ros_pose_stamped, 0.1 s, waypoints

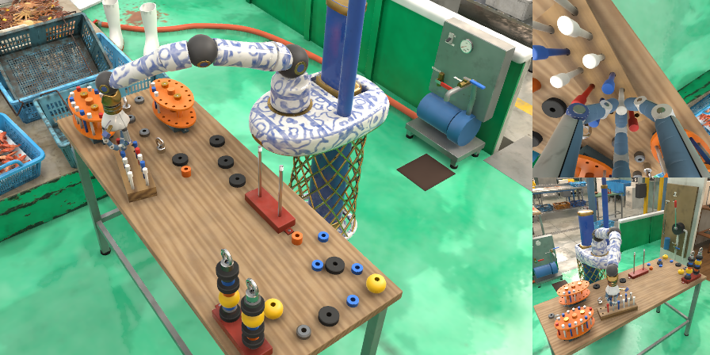R 618 -221 109, 0 0 -100, 31 -95 0, 9, tips 0 -13 145, 11 7 146, -10 6 146. Base. Camera 1098 1300 1326, -44 -60 -67, -82 58 1
pose: {position: {x: 0.6184, y: -0.2209, z: 0.1091}, orientation: {x: -0.988, y: -0.156, z: 0.000, w: 0.000}}
gripper: {position: 0.0087}
thumb: {thumb_x: 0.0000, thumb_y: -0.0126, thumb_z: 0.1454}
index: {index_x: 0.0115, index_y: 0.0067, index_z: 0.1460}
middle: {middle_x: -0.0098, middle_y: 0.0055, middle_z: 0.1459}
base: {forward: 0.0000, left: 0.0000, turn_left: 0.000}

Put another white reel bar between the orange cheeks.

pose: {position: {x: 0.6184, y: -0.2209, z: 0.1235}, orientation: {x: -0.989, y: -0.151, z: -0.002, w: -0.001}}
gripper: {position: 0.0211}
thumb: {thumb_x: 0.0000, thumb_y: 0.0117, thumb_z: 0.1297}
index: {index_x: -0.0193, index_y: -0.0112, index_z: 0.1198}
middle: {middle_x: 0.0201, middle_y: -0.0115, middle_z: 0.1201}
base: {forward: 0.0000, left: -0.0004, turn_left: 0.000}
